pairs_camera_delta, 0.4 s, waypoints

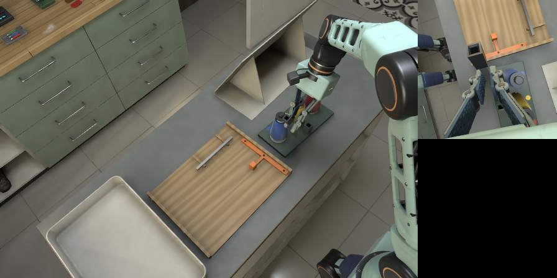R 240 -45 940, -19 71 68, -67 -60 44, 11. Base. Camera 968, -9 -53 -84

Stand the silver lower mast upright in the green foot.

position x=+76 y=-70 z=+29 rotation rx=-14.5 ry=-12.1 rz=+10.3 grip=-11 | base forward=+0 left=+0 turn_left=+0.0
